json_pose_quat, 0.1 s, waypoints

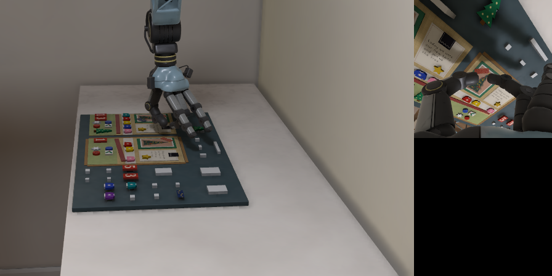R 648 248 904, 4 -6 -100, 52 -85 7, 16, tips 0 -21 158, 30 124 157, 0 18 160, -30 122 160. Camera 249 -1532 1542, 26 90 -34, 96 -27 3
{"arm": {"position": [0.648, 0.248, 0.904], "rotation": [0.033, 0.963, 0.268, 0.013], "gripper": 0.016, "thumb": [0.000, -0.021, 0.158], "index": [0.030, 0.124, 0.157], "middle": [0.000, 0.018, 0.160], "ring": [-0.030, 0.122, 0.160]}}

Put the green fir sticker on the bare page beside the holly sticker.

{"arm": {"position": [0.704, 0.277, 0.921], "rotation": [0.024, 0.996, 0.083, 0.002], "gripper": 0.029, "thumb": [0.000, -0.026, 0.159], "middle": [0.000, 0.025, 0.160], "ring": [-0.030, 0.126, 0.156]}}
